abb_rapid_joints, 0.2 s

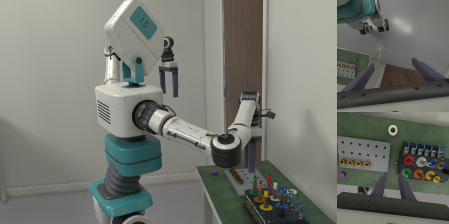R joints 53 73 -39 118 -92 109 63, 371 -365 143, -1 0 -100, -39 -92 1, 37. L joints -21 133 50 107 134 -95 46, 360 255 343, 0 0 -100, 0 100 0, 128. Torso joints 383. Base. Camera -417 -1294 652, 43 87 -23, 89 -45 -5
T_ROB_R: MoveAbsJ [53.0,72.7,-38.7,118.1,-91.9,108.9,63.4], vmax, fine, tool0;
T_ROB_R: g_MoveTo 37.0;
T_ROB_L: MoveAbsJ [-21.2,132.8,50.2,107.1,134.0,-95.4,46.0], vmax, fine, tool0;
T_ROB_L: g_MoveTo 128.0;
Set_torso [382.6];
Set_base [0.0,0.0,0.0];

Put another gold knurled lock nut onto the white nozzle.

T_ROB_R: MoveAbsJ [56.6,68.2,-45.6,118.0,-94.4,107.0,57.9], vmax, fine, tool0;
T_ROB_L: MoveAbsJ [-21.2,132.8,50.2,107.0,134.0,-95.4,45.9], vmax, fine, tool0;
Set_base [-0.1,0.0,0.0];
